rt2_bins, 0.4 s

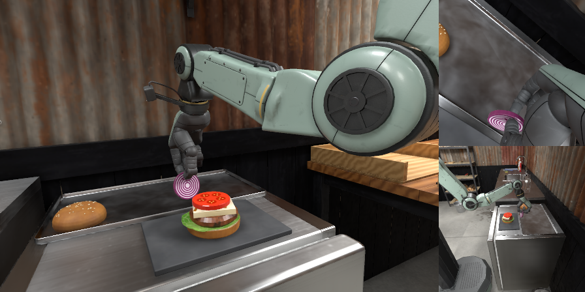R 652 81 71, -29 3 -96, 95 -10 -29, 0, tips 22 42 129, 25 67 130, 8 52 79, -13 49 71. Camera 140 284 240, 86 -49 -16, -50 -86 -4

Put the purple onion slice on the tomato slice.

0 116 128 140 128 128 130 255 128 128 128 128 128 128 128 129 128 128 130 127
